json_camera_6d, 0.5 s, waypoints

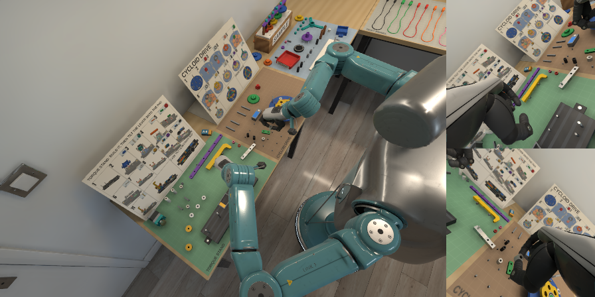R 197 -86 940, 12 47 87, -83 -44 35, 3, tips 18 34 106, 19 58 108, 7 45 64. L 17 93 854, 13 47 87, 63 64 -44, 10, tips 17 -29 106, 18 -65 107, 6 -43 74. Base. Camera 916, -13 -47 -87
{"right": {"position": [0.197, -0.086, 0.940], "rotation": [-0.545, 0.767, -0.338, -0.830, -0.435, 0.350], "gripper": 0.003, "thumb": [0.018, 0.034, 0.106], "index": [0.019, 0.058, 0.108], "middle": [0.007, 0.045, 0.064]}, "left": {"position": [0.017, 0.093, 0.854], "rotation": [0.770, -0.602, 0.214, 0.626, 0.645, -0.439], "gripper": 0.010, "thumb": [0.017, -0.029, 0.106], "index": [0.018, -0.065, 0.107], "middle": [0.006, -0.043, 0.074]}, "base": [0.000, 0.000, 0.000]}

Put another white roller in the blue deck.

{"right": {"position": [0.297, -0.242, 1.019], "rotation": [-0.700, 0.667, -0.254, -0.701, -0.576, 0.420], "gripper": 0.000, "thumb": [0.018, 0.036, 0.104], "index": [0.019, 0.054, 0.106], "middle": [0.007, 0.045, 0.064]}, "left": {"position": [0.017, 0.093, 0.853], "rotation": [0.770, -0.601, 0.214, 0.626, 0.645, -0.438], "gripper": 0.010, "thumb": [0.017, -0.029, 0.107], "index": [0.017, -0.065, 0.107], "middle": [0.006, -0.043, 0.073]}, "base": [0.000, 0.000, 0.000]}
